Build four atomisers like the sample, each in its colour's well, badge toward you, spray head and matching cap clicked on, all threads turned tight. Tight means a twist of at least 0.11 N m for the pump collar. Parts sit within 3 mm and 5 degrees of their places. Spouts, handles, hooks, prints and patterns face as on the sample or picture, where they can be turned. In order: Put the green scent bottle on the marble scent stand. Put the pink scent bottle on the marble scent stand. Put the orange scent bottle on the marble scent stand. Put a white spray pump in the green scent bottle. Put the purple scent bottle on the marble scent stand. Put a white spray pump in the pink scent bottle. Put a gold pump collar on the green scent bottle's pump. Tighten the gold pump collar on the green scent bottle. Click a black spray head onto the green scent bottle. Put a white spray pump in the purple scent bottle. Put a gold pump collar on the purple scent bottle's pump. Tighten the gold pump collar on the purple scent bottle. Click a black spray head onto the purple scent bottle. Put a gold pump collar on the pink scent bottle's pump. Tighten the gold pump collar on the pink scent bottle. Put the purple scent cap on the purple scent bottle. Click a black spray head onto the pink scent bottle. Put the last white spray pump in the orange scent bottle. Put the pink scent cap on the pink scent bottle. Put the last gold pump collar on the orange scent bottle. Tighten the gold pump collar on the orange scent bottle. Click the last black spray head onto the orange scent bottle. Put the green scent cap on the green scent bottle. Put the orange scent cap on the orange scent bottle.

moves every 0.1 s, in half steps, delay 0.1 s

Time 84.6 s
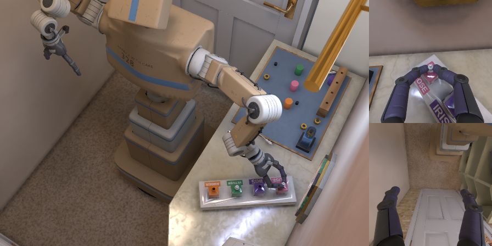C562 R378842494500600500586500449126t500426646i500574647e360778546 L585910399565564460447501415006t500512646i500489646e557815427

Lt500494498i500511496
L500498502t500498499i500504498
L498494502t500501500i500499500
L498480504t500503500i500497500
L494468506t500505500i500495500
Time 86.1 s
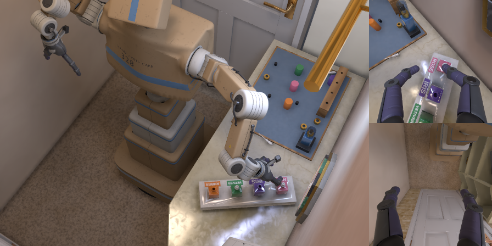C562 R378842494500600500586500449126t500426646i500574647e360778546 L578896406551580531552500414047t500532646i500468646e545805425

L509484513481386515500e518520499
L509484515477386512500e537510511
L507486518476388506500e554496530
L507486520478390500500e568484551
L507486520478390496500e580478574
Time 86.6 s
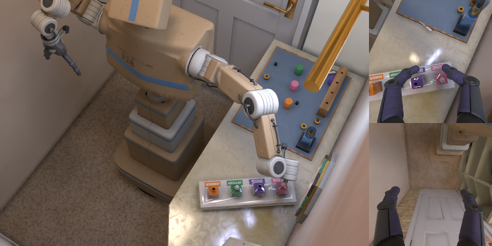C562 R378842494500600500586500449126t500426646i500574647e360778546 L579892409499591541600500503047t500532646i500468646e554808428

L505488520479394491500e581474594
L504488522481392487500e578474609
L501488520483390485500e572488613
L499486518487392481500e560504604
L499486518490388479500e537498592
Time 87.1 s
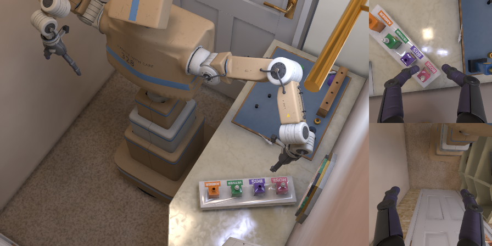C562 R378842494500600500586500449126t500426646i500574647e360778546 L580889413482598511552500586047t500532646i500468646e575803454

L499484518496386476500e519492569
L501484518500386476500e501484540
L503484516504388478500e491478513
L507486516509386479500e479472489
L515492507511402483500e476478468
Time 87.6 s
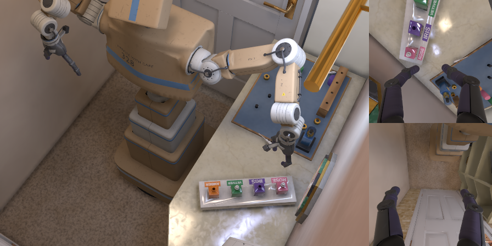C562 R378842494500600500586500449126t500426646i500574647e361779546 L581885417500600501452500588047t500532646i500468646e580801469

L522500496511418487500e479492455
L531508486508452493500
L541514479
L531512486500496500500
L512506495
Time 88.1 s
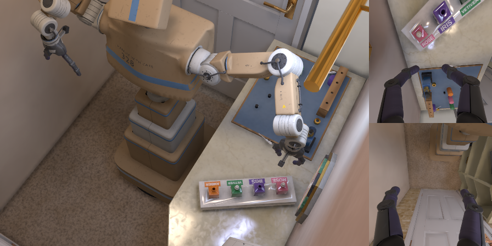C562 R378842494500600500586500449126t500426646i500574647e361778546 L589886414505599509416499554047t500532646i500468646e576800460

hold
hold
hold
hold
B500500502
B500500508
